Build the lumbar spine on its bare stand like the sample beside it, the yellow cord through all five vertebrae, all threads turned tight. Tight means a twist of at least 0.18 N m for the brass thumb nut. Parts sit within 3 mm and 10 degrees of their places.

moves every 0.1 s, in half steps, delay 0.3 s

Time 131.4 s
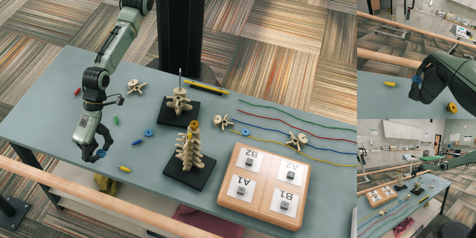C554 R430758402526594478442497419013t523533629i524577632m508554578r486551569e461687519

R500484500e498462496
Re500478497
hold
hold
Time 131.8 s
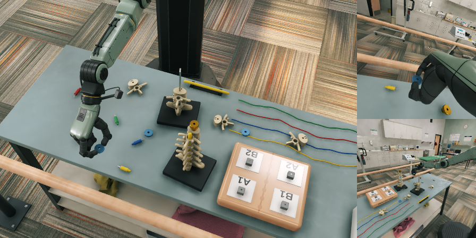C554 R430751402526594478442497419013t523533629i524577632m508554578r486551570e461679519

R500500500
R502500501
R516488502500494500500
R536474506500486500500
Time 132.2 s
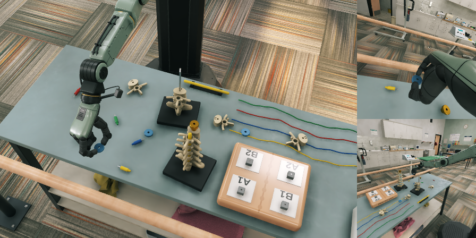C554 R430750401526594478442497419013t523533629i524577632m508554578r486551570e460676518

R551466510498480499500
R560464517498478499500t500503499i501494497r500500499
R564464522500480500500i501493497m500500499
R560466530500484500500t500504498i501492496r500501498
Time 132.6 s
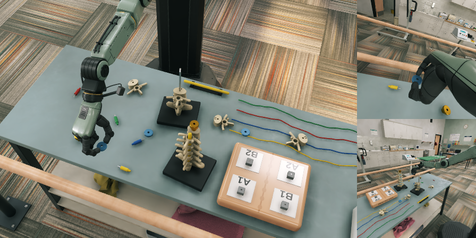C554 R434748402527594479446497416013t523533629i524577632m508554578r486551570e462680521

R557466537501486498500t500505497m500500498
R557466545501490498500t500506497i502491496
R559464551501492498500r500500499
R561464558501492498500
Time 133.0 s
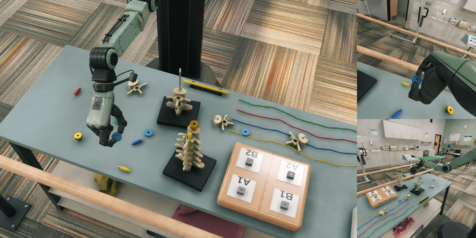C554 R448740407529594482458496409013t523533629i523577631m508554577r486551569e468691528

R560462563
R560462566501496498500
R560462566501494498500
R560460566501494498500
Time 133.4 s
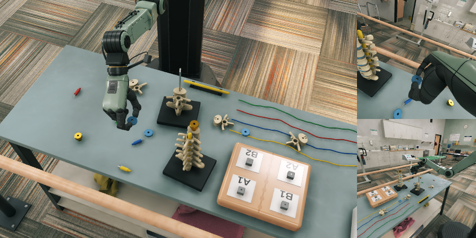C554 R460732419530594484464495407013t524533629i524577632m508554576r486552568e474701538

R563458565501494498500
R563458562501492498500
R563458562502490497500
R561458561504488498500
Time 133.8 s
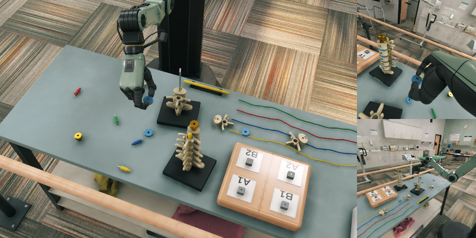C554 R473723433530594484467495406013t524533629i524577632m508554576r486552567e480709548

R564458558503486500500
R562464554501488498500
R552482547501490498500
R535496533501492498500
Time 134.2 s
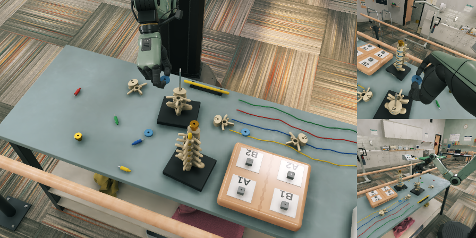C554 R487714448532594487473495404013t524533629i524577632m508554576r486552567e485713555

R516500515503494500500
hold
Rt499503498i500494497
Rt499502498i500495497r500500501
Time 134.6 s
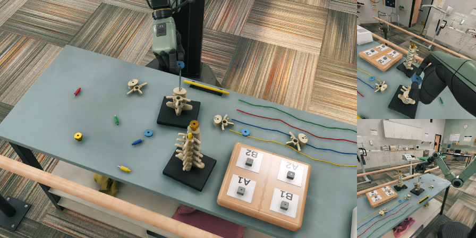C554 R498709458533594489480495402013t524533629i524577632m508554576r486552567e488715559

R500502500m500500501
R500510497m500500502r500499502
R498518496t499501499
R498518496
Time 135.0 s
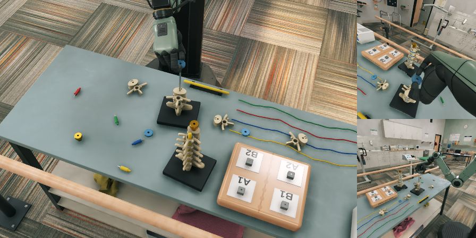C554 R499709458533594490481496402013t523533629i523577631m508554576r486552568e488715559

R498516499
R500518500
R500530500
R500548500
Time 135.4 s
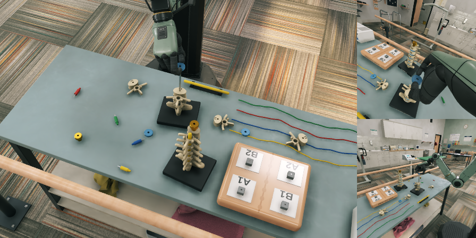C554 R498712458533594490481497402014t523533629i523577631m508554578r486551569e488716560

R500564500
R500572500
R499574502t500503499m500500501
R499570502i501494498
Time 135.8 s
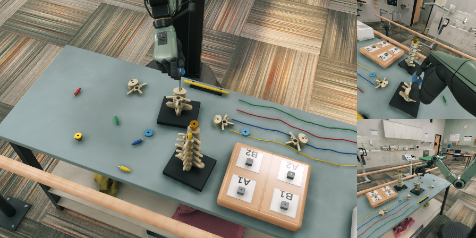C554 R498719458533594491481497402014t523533629i523577631m508554578r486551569e488717564

R500560500t500504498i501493497m500500499r500501499
R500542500t499505498i501492497m500500498
R500522500i501493497r500501498
Rt499502498i501495498r500500499
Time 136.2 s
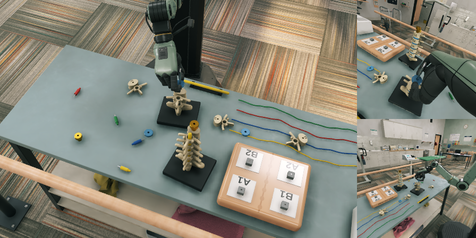C554 R498735458533594491482497402014t523533629i523577631m508554579r486551569e489720571

Rr500499500
R500502500m500500501r500499501
R500502500t500502499r500499502
Rt500501499i501497499r500500501
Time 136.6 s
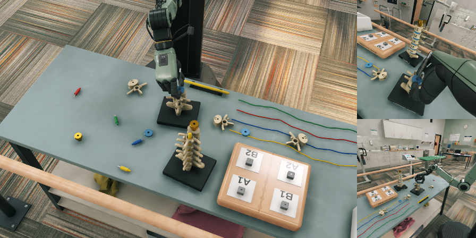C554 R498741458533594490481496402013t523533629i523577631m508554577r486552568e490720574

R500500500t500501500i500499500m500500499r500501499
R500498500t500499500i500501500m500500499
R500496500r500500499
R497492500t500498500i500501500
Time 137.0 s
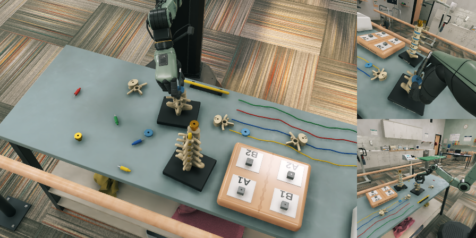C554 R498741458533594490481496402014t523533629i524577631m508554578r486551569e490720574

R493478502498498499500t499497500i499504500m500499503r500499503
R480476509498494499500t499494500i499507500m500499507r500499506
R455496525501482498500t499493500i499509499m500498509r500499506
R435518538501472498500t499496499m500500507r500499507
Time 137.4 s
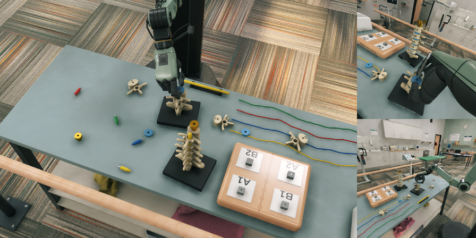C554 R498740458533594490481496402015t523532629i524578631m508554577r486551568e489720574

R425532543500468497500t500499500m500500506r500499506
R424538542501466496500
R425538540501466496500r500499502
R425536537501468498500
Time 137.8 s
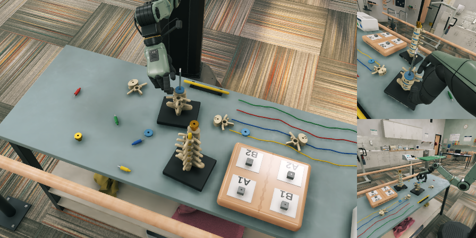C554 R489739463534594494494496400026t522525629i522587630m508552585r486550575e486720574

R425536537501468498500
R426534539502466497500
R427530537502466497500
R430526537502466497500
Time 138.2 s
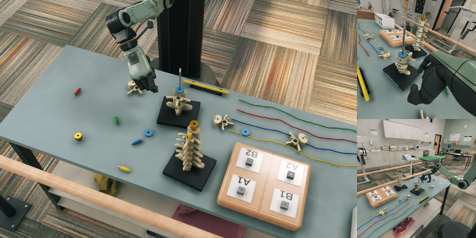C554 R473748472538593503519496402026t522525629i522588630m508552589r486548579e479719573

R433520539502466497500
R439520538503468500500
R451524530503474500500
R465524521503482500500
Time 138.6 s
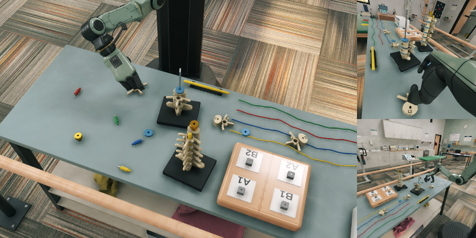C554 R457754481538591514543495410026t522525629i522588630m508552589r486548579e468715567

R484514510
R496504502502498501500
hold
hold
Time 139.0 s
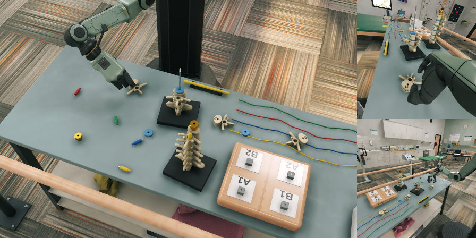C554 R446759488536591522560495420026t522525629i522588630m508552589r486548579e459711562

R519514512
R533528523
R531536522
R520534513
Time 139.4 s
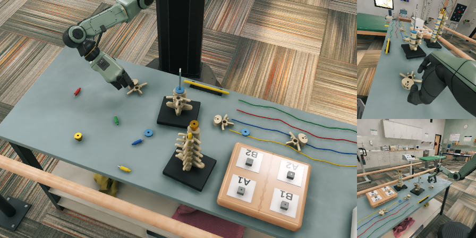C554 R445760489536591523561496421026t522525629i522588630m508552589r486548579e459710561

R508532506
R502528501
R500516500
hold
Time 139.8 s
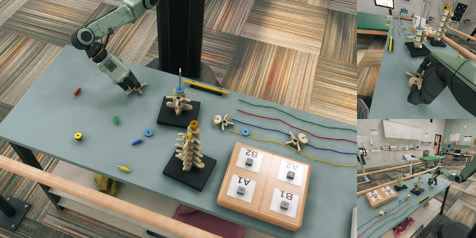C554 R451767493536591523561496421026t522525629i522588630m508552589r486548579e464714566

hold
Rt500502500i500498500
Rt500506499i500495500
hold
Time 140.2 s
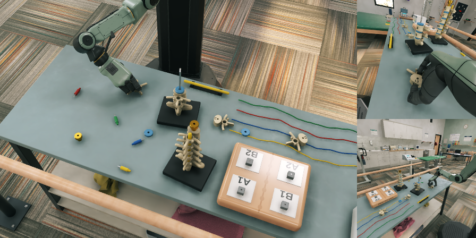C554 R451771493536590523561496421026t522525629i522588630m508552589r486548579e464714566

Rt500504500i501495500
Ri501495500
Ri501495500
Rt500502500i500495500
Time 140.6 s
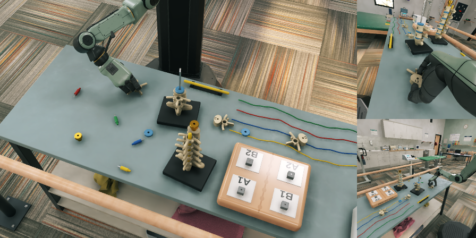C554 R451771493536591523561496421019t522530628i523584630m508552589r486548579e464714566

Rt500500499i500499499
Rt500504498i500496498m500500498r500500498
Rt501509496i502492496m500500496r500500496
R500498500t501509497i502491497
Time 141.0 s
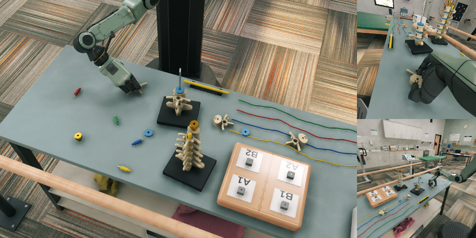C554 R451770493536591523561496421016t522531629i523579631m508552589r486548579e464714566

R500486500t500507498i501493498m500500496r500500496
R500474500t500504499i500495499m500500496r500500497
R505460497500502500500m500500496r500500497
R512448491500506500500m500500496r500501497
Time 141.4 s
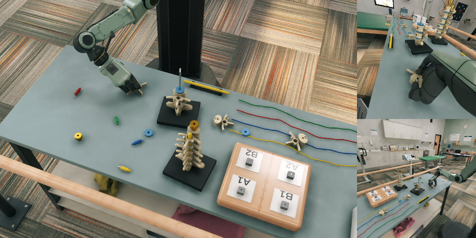C554 R451770493536591523561496421013t523533628i524578630m508552585r487548576e464714566

R525436479500516500500m500500496r500501497
R538426469500524500500r500501497
R548422462501528498500t500505498i501493497m500501497r500501497
R552424460500530497500t500506498i501492497r500501498
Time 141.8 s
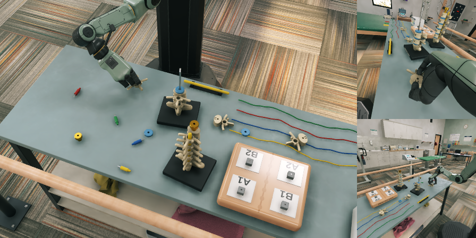C554 R453760491536591521557496418013t522533629i523578630m508552580r486549572e465715567

R553426462498530499500t501507497i502491496m500501498r500502498
R554424467498528499500t501508496i502490496m500501499
R555420469501526498500t501510496i502489496
R555420472501526498500
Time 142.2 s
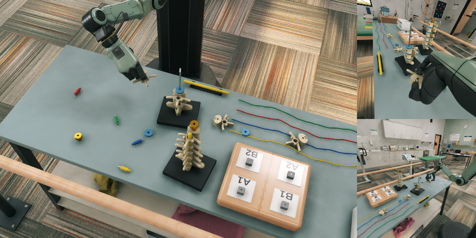C554 R464744483540591513538496408013t522533629i523578630m508553577r486550568e471717569

R555420475498526499500
R555422475498524499500i502489495
R556424471498524499500
R557426466501526498500
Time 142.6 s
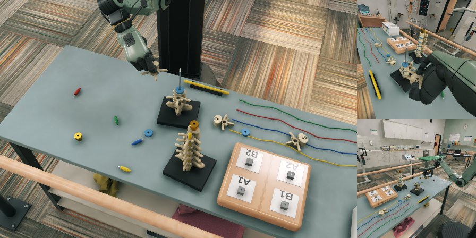C554 R476726476542591505519497402014t523533629i524578631m508554576r486552567e476718569

R560438456501528498500
R559452447498528499500
R551476451498524499500
R538498459498518499500
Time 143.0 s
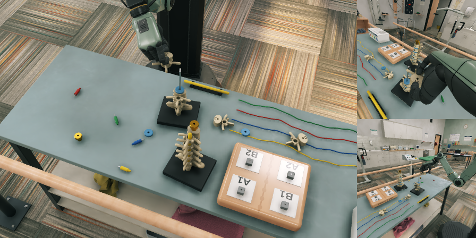C554 R488709469542591497499497400014t523533629i524578631m508554576r486552567e480717564

R520506478500510500500
R505502494
Rt501508497i501491496
Rt500504498i500494498
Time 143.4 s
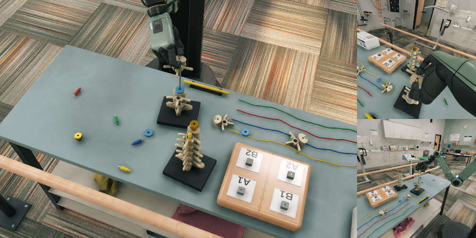C554 R499706458541590490483497402014t523533629i524578631m508554576r486552567e485715558

Rt500503498i500495498
hold
R500506500
R500514500
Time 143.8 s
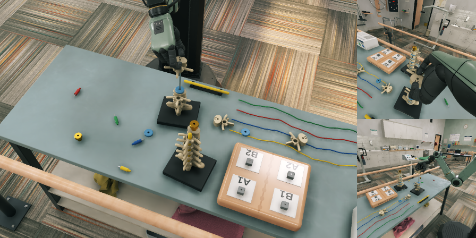C554 R499706458541591489482496402014t523533629i523578631m508554576r486552567e486715558

R501518498
R501518498
R500518500
R500520500
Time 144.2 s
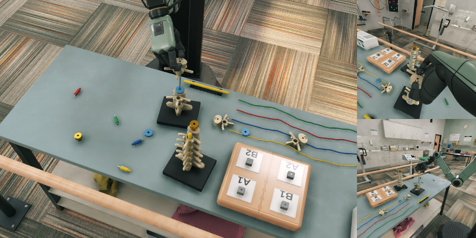C554 R499708458541591489482497402014t523533629i523578631m508554576r486552567e486715558

R500526500
R500534500500502500500
R500548500
R500564500
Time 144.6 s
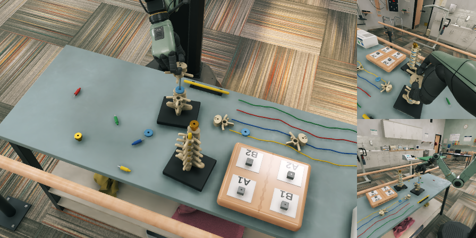C554 R499712458541591489482496402014t523533629i523578631m508554576r486552567e486716561

R500572500
R500572500i501494497
R499560502t500505498i501493497
R499540502t500506497i501492496
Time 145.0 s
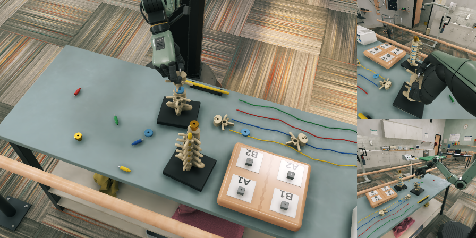C554 R499724458541591489482497402014t523533629i523578631m508554576r486552567e487718567

R500520500
hold
R500500500t500505498i501493497
Rt500503499i501495498
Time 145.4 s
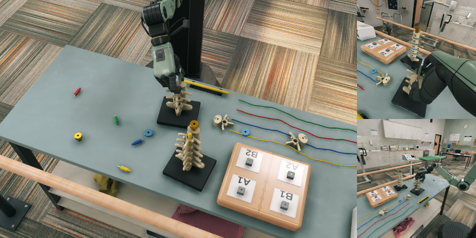C554 R499735458541590489482497402014t523533629i523578630m508554576r486552567e488720573

hold
Rt500502499i500497499
R500498500t500500499i500499500
Rt500499500i500501500
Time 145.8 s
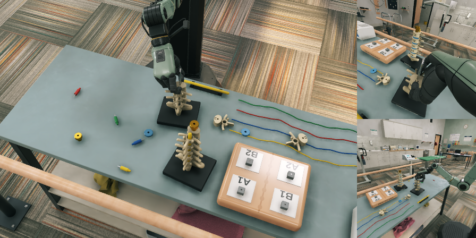C554 R499736458541591489482497402014t523533629i523578630m508554576r486552567e488720573

R500496500
R497486500t500499500i500501499
R494470501499502502500t500498500i500501500
R486452504501506506500t500495500i499505500m500499503r500499503
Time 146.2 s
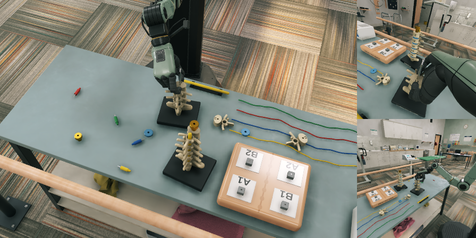C554 R499735458541591489482497402015t523532629i523579631m508554576r486552567e488720573

R477432507504510514500t500492500i499508500m500498508r500497507
R490422500505506522500i499508500m500498509r500497508
R527424485507496526500m500499508r500498508
R561438472507486526500m500500506r500500505
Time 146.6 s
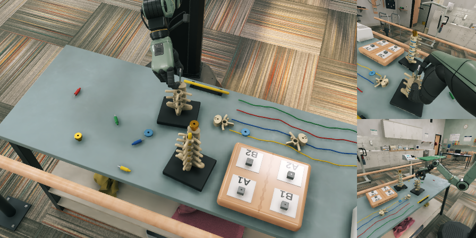C554 R496727458538592488478496402020t523529629i523582630m508553577r486551569e488720571

R583454463504480524500r500500504
R593480463504482518500
R593510466503494512500m500501501
R588536470499506507500
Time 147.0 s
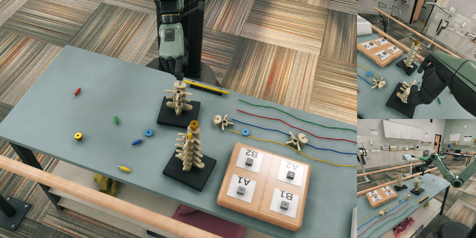C554 R503713455520598493484496401028t522523629i522589630m508552588r487548578e491715557

R581554475499516504500
R573568479500526500500
R566576481498530499500t499500500
R559582483497532498500
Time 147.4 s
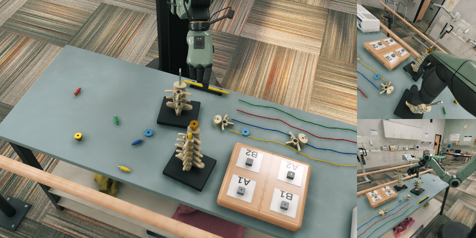C554 R523716448512599495486496401028t522523629i522589630m508553589r487548580e501711550

R554584487495536496500
R553586488497536495500
R553588488498536496500
R550584486497534498500
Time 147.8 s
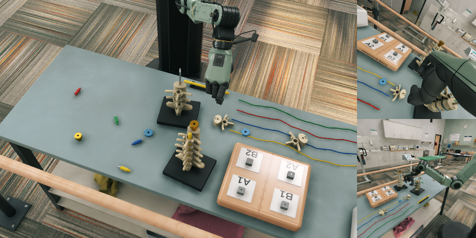C554 R537733444511599492463497407028t522523629i522589630m508553589r487548580e509711552

R546580488497532498500
R541576489497528498500
R533568493497524498500
R524552496497516498500
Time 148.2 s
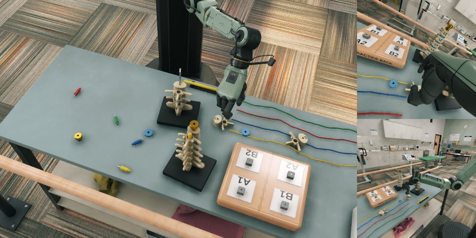C554 R548751441510599488440496420028t522523629i522589630m508553589r487548580e517708551

R512526497498508499500
hold
hold
hold
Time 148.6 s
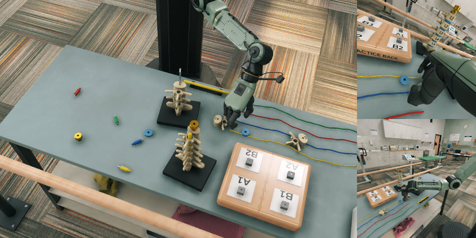C554 R555765439509598485429496430028t522523629i522589630m508553589r487548580e524703546

hold
R512514484
R525528471
R527534473
